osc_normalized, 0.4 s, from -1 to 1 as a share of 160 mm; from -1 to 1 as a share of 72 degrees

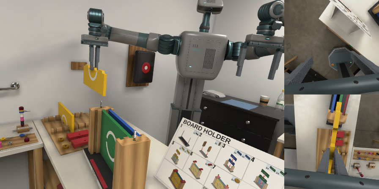R 368 -625 435, 0 -1 -100, 63 -78 0, 14. L 504 134 496, 0 0 -100, 0 -100 0, 128. Base. Camera 1304 -317 551, -97 -4 -24, -6 99 10

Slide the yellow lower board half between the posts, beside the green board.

[0.506, 0.279, 0.002, 0.001, -0.002, -0.016, 1.00, 0.002, 0.000, -0.001, 0.000, 0.000, 0.000, -1.00, 0.000, 0.000, 0.000]
